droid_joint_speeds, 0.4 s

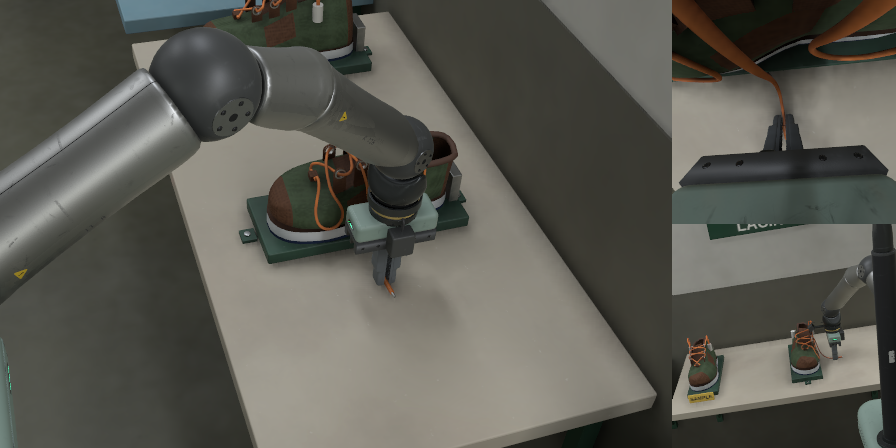R joints -13 58 11 76 -11 47 -63, 633 211 12, 0 2 -100, 100 -2 0, 5. Torso joints 534. Camera 235 -607 932, 27 68 -68, 95 -32 5

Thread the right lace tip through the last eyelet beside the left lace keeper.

[0.00, -0.02, 0.00, 0.01, 0.03, 0.01, 0.06, 1.00, 0.000]
